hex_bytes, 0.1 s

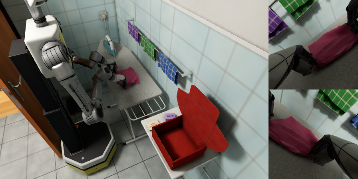R -152 955 1023, 8 100 3, 92 -8 39, 0, tips 19 51 131, 25 63 135, 6 62 134, -11 60 131. L -243 956 1219, 8 100 4, -92 9 -38, 0, tips 18 -48 133, 27 -61 136, 6 -59 135, -11 -54 131. Base. Camera 999, -4 70 71, 100 6 0

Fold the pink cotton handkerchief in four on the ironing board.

8077C2807800800800FFF8008008008008008008008008008008008007FA8377FB800800800FFF800800800800800800800800800800800800800800800
